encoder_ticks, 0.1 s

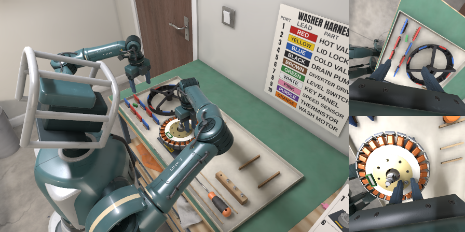R joints 109 -4 -107 72 -65 78 163, 455 90 97, 0 1 -100, 100 -3 0, 21. L joints 133 75 -122 103 -77 98 130, 404 409 154, -1 -1 -100, 97 25 -1, 80. Torso joints 336. Base. Camera 19 -561 878, 36 65 -67, 83 -55 -7
3292,1999,825,2870,1307,2938,3900,21,3560,2897,665,3218,1173,3159,3530,80,336,0,0,2048

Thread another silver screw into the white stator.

3305,2006,836,2875,1313,2953,3879,21,3560,2898,665,3219,1173,3159,3531,80,336,0,0,2048
